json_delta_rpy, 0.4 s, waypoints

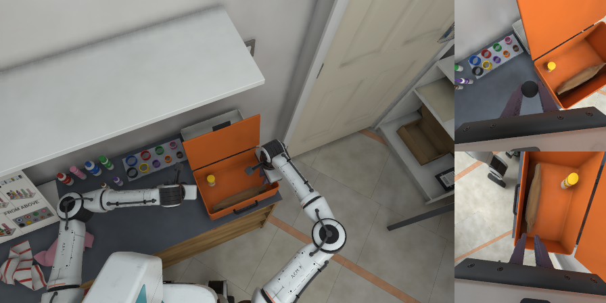R 529 -336 157, 0 0 -100, 92 39 -1, 21. L 479 -23 184, 37 0 -93, -2 -100 -1, 38. Base. Camera 146 -194 1281, 40 0 -91, 0 -100 -1

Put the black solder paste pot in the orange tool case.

{"right": {"position": {"x": -0.1, "y": 0.0, "z": 0.3}, "rotation": {"roll": 0.1, "pitch": 0.0, "yaw": 0.0}}, "left": {"position": {"x": 32.6, "y": -118.8, "z": -14.0}, "rotation": {"roll": -0.2, "pitch": -0.2, "yaw": -4.7}, "grip": 0.26}}
